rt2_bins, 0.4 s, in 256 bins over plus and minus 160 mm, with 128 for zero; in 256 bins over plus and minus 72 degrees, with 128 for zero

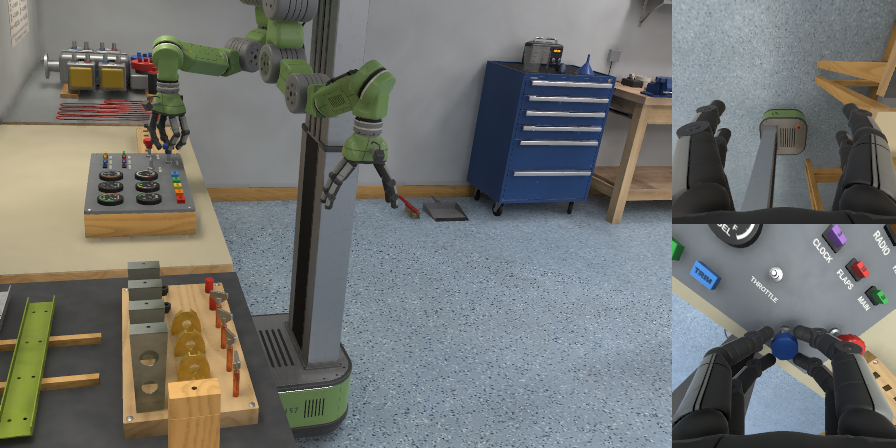R 366 36 120, 0 0 -100, 69 -73 0, 21, tips 18 -18 147, 18 18 147, -18 18 146, -18 -18 147. L 4 633 168, 0 0 -100, 100 -3 0, 126, tips 18 74 147, 18 -74 147, -18 -74 147, -18 74 147. Base. Camera 486 1888 647, -30 -88 -37, -95 29 9

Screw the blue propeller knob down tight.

0 128 128 128 128 128 128 238 128 133 128 128 123 128 128 123 128 128 133 128 128 128 128 128 128 128 0 128 128 128 128 128 128 128 128 128 128 128 128 128 128 128
